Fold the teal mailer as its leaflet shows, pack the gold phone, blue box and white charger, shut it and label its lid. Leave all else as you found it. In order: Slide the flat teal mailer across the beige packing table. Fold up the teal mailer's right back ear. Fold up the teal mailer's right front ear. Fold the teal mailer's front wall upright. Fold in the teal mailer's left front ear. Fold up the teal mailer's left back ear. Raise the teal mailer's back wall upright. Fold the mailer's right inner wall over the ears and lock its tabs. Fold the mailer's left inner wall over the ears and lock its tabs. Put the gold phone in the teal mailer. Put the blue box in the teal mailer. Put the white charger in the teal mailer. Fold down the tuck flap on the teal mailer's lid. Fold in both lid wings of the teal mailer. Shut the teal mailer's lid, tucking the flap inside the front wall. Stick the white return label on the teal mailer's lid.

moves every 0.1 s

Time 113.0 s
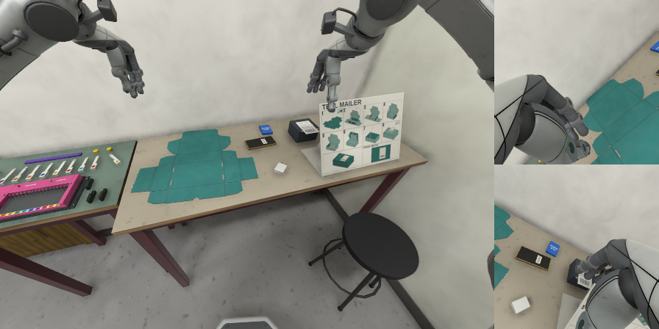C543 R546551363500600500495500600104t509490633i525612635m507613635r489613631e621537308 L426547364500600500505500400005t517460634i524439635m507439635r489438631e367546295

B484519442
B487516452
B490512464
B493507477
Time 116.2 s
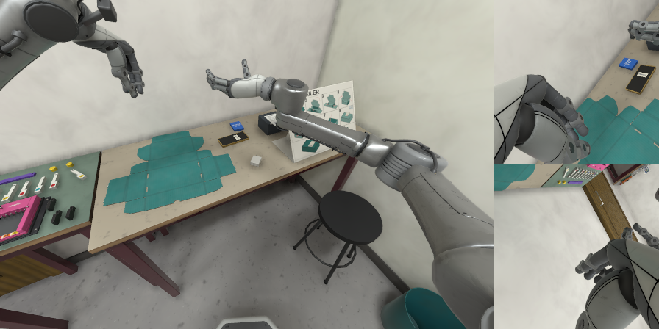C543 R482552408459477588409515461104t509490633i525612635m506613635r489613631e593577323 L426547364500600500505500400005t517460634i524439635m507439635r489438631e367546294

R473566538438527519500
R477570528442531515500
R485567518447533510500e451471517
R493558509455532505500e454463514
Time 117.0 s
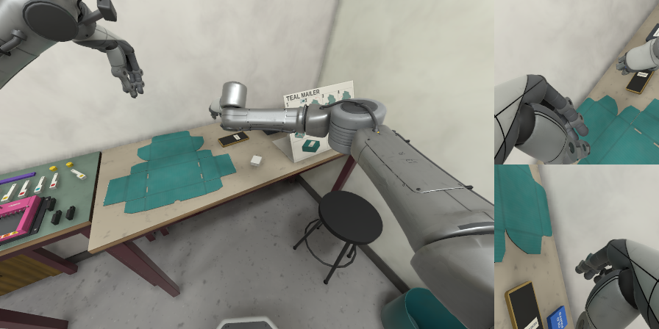C543 R476603421525585546419493559104t509490633i525612635m506613635r489613631e558554334 L426547363500600500505500400005t517460634i524439635m507439635r489438631e368546294

R509512486479521498500e466475499 Le501500501
R506508485481517500500e470479498
R503506485483513502500e476485497
R498505485484508504500e480494497
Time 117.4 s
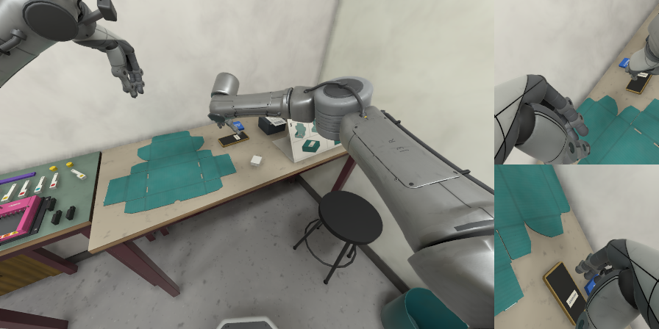C543 R479609413533594511437513577104t509490633i525612635m507613635r489613631e547545333 L426547363500600500505500400005t517460634i524439635m507439635r489438631e368546294

R495505487486504506500e481498499
R492504489488502508500e485501499
R491503491490501509500e489502498
R491503492492500509500e489502499
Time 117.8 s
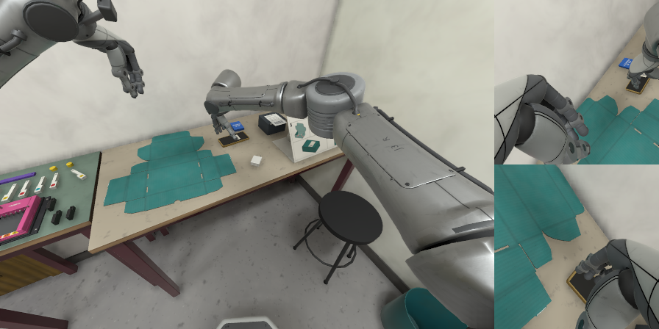C543 R475611408523597491438521576104t509490633i525612635m506613635r489613631e543544332 L426547363500600500505500400005t517460634i524439635m507439635r489438631e368546294

R492501493494499507500
R494499495496499506500
R497499496497500505500
Re495501499
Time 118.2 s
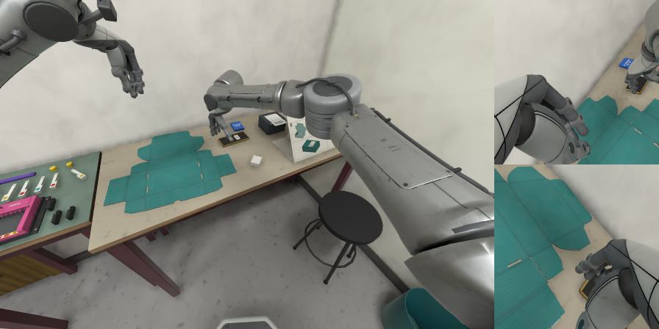C543 R471612406514598485436521574104t509490633i525612635m506613635r489613631e542544332 L426547363500600500505500400005t517460634i524439635m507439635r489438631e368546294

R501500498
hold
hold
hold
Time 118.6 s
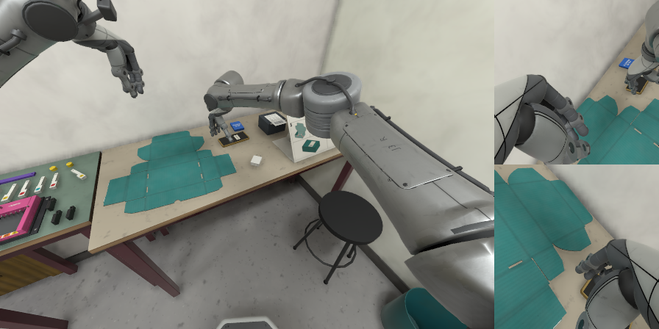C543 R471612406514598484436521574104t509490633i525612635m506613635r489613631e542543332 L426547363500600500505500400005t517460634i524439635m507439635r489438631e367546294

hold
hold
R502498497
R503497496
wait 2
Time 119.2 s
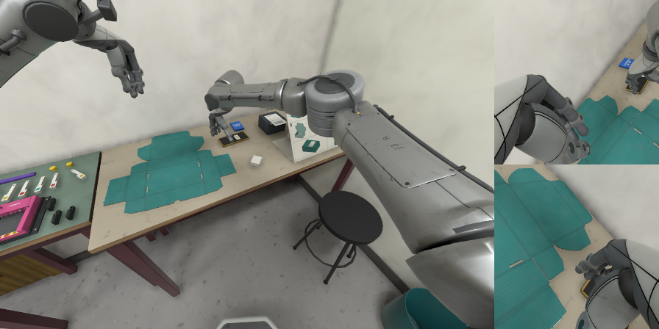C543 R471612406514598484436521574104t509490633i525612635m506613635r489613631e543543332 L426547363500600500505500400005t517460634i524439635m507439635r489438631e367546294

hold
R501518498 L488518502501504503500t500503500i500498500m500498500r500498500e489502486
R501537498 L476536506502507506500e480509475
R500547498 L469543507502508507500r500498500
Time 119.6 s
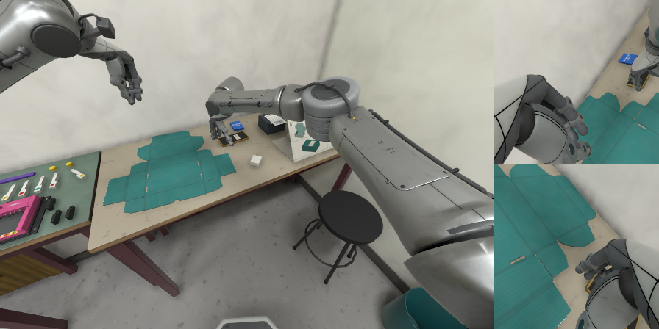C543 R471619406514598484436521574104t509490633i525612635m506613635r489613631e541547333 L421554365496600501500501400009t516462634i524437635m507437635r489437631e362547288

R501545499 L469544507502508507500
R502527498e493521497 L471543506502509507500e487528481
R502504498e495505498 L472542506502509507500
R502495497 L472542506502508507500
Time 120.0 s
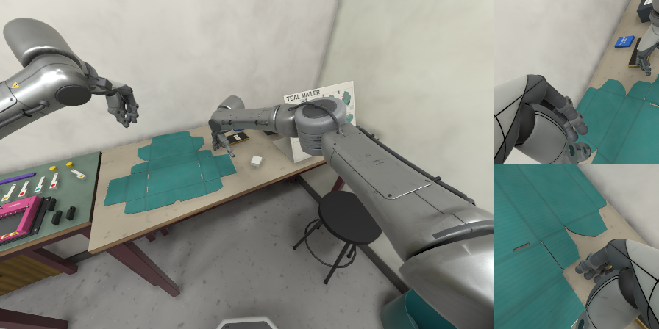C543 R471632406514598484436521574104t509490633i525612635m506613635r489613631e540555332 L407574369486599505486503401010t516463634i525437635m507437635r489436631e356558278

R502496497 L471543506502508507500
L470543506502508507500
L470543506502508507500
L470543507503508507500
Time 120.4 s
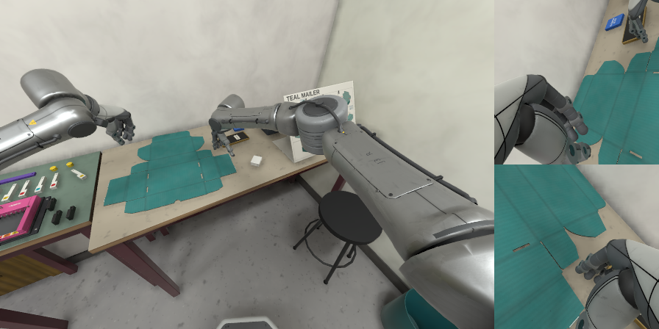C543 R472631406514598484436521574104t509490633i525612635m506613635r489613631e541555332 L393593372476597509474503404010t516463634i525437635m507437635r489436631e353565270

R501499498 L471542507503509508500
L471543506502509508500
L471543506502508507500
L471542506503508507500
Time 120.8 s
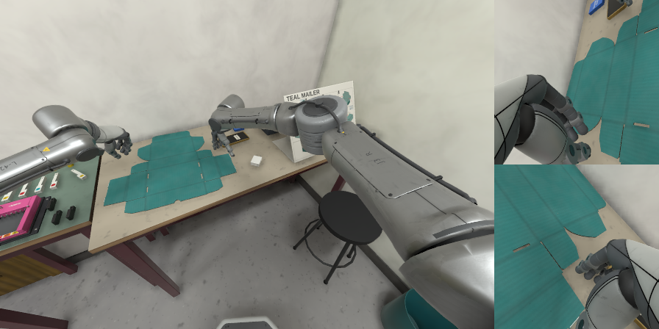C543 R471631406514598484436521574104t509490633i525612635m506613635r489613631e541555332 L379612376468593516461502408010t516463634i525437635m507437635r489436631e351571264

L471542506503508507500
L471542506502508507500
L473539506502508507500
L484524503
